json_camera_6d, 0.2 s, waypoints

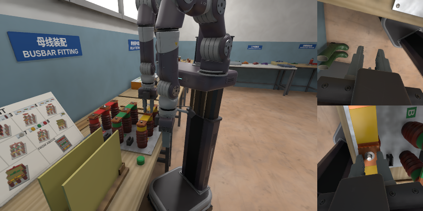R -56 24 808, -1 92 39, -98 -9 17, 27. L 33 147 602, -1 92 39, 22 -37 90, 27. Base. Camera 1351, 1 -92 -39
{"right": {"position": [-0.056, 0.024, 0.808], "rotation": [-0.194, 0.380, -0.904, -0.981, -0.086, 0.174], "gripper": 0.027}, "left": {"position": [0.033, 0.147, 0.602], "rotation": [-0.977, -0.092, 0.195, 0.215, -0.374, 0.902], "gripper": 0.027}, "base": [0.000, 0.000, 0.000]}

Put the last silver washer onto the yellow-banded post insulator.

{"right": {"position": [-0.063, 0.005, 0.804], "rotation": [-0.198, 0.379, -0.904, -0.980, -0.088, 0.178], "gripper": 0.027}, "left": {"position": [0.033, 0.147, 0.602], "rotation": [-0.977, -0.092, 0.195, 0.215, -0.373, 0.902], "gripper": 0.027}, "base": [0.000, 0.000, 0.000]}
